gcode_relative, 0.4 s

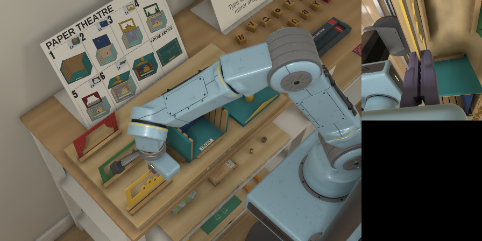R 356 390 152, 0 0 -100, 100 0 0, 1. Camera -93 724 1156, 41 -39 -82, -69 -72 0

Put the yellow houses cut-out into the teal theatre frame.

G91 G1 X11.9 Y-45.2 Z72.5 A0.7 B-0.1 C-0.5 S0.0
